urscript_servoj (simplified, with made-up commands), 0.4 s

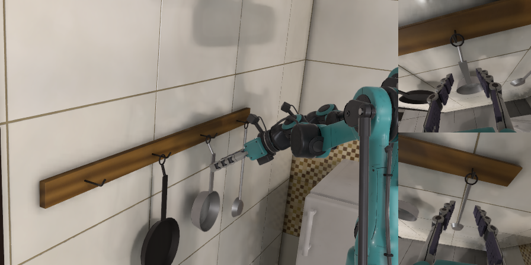R joints 59 -1 119 53 56 -68, 444 -542 1502, 86 -14 -50, -16 -99 0, 48. L joints -60 18 115 -49 58 66, 489 -299 1491, 82 -14 -56, -17 -99 0, 58. Torso joints 490. Camera 103 1008 1949, 32 -91 -26, -93 -35 8
right: servoj([1.0361, -0.0219, 2.0764, 0.9295, 0.9799, -1.1788])
right: rq_move(149)
left: servoj([-1.0554, 0.3056, 2.0033, -0.8524, 1.0158, 1.1439])
left: rq_move(127)
set_torso([0.490])

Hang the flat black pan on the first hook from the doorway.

right: servoj([1.0345, -0.0205, 2.0767, 0.9280, 0.9785, -1.1772])
left: servoj([-0.9627, 0.1080, 2.0611, -0.8406, 0.9321, 1.0858])
